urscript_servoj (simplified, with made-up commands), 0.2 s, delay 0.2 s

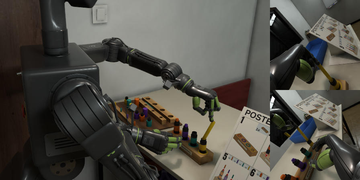R joints 31 -7 -85 85 132 109 -10, 440 87 846, 92 26 -28, 27 -96 -1, 32, tips 15 23 124, 23 70 126, 6 71 126, -10 40 66, -21 39 60. L joints 85 40 -97 99 69 -21 22, 549 22 940, 22 -34 -92, -59 70 -40, 0, tips 21 -44 80, 21 -49 125, 6 -44 74, -10 -40 66, -23 -38 60. Torso joints 390. Base. Camera -63 -747 1405, 35 87 -36, 93 -37 2
right: servoj([0.5334, -0.1300, -1.4765, 1.4792, 2.3071, 1.9056, -0.1742])
right: rq_move(170)
right: set_thumb([0.015, 0.023, 0.124])
right: set_index([0.023, 0.070, 0.126])
right: set_middle([0.006, 0.071, 0.126])
right: set_ring([-0.010, 0.040, 0.066])
right: set_little([-0.021, 0.039, 0.060])
left: servoj([1.4872, 0.6993, -1.6892, 1.7274, 1.1962, -0.3703, 0.3768])
left: rq_move(255)
left: set_thumb([0.021, -0.044, 0.080])
left: set_index([0.021, -0.049, 0.125])
left: set_middle([0.006, -0.044, 0.074])
left: set_ring([-0.010, -0.040, 0.066])
left: set_little([-0.023, -0.038, 0.060])
set_torso([0.390])
set_base([0.000, 0.000, 0.0000])

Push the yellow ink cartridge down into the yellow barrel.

right: servoj([0.5340, -0.1309, -1.4764, 1.4790, 2.3068, 1.9064, -0.1754])
right: rq_move(169)
left: servoj([1.4948, 0.6851, -1.7131, 1.7149, 1.2361, -0.4078, 0.3543])
left: set_thumb([0.021, -0.044, 0.081])
left: set_index([0.022, -0.025, 0.113])
left: set_middle([0.006, -0.044, 0.075])
left: set_little([-0.022, -0.038, 0.060])
set_base([0.001, 0.000, -0.0009])
